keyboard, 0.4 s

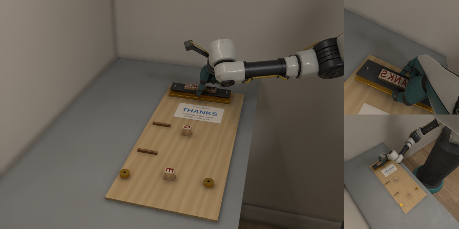R 106 614 1150, -30 95 8, 25 0 97, 27, tips 15 18 124, 15 75 125, 6 45 63, -10 43 56, -22 42 51. Base. Camera 654, 1 53 85, 100 -1 0

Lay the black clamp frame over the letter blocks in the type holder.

> f8 x15 thumb 0 5 -2 index 0 -3 -1
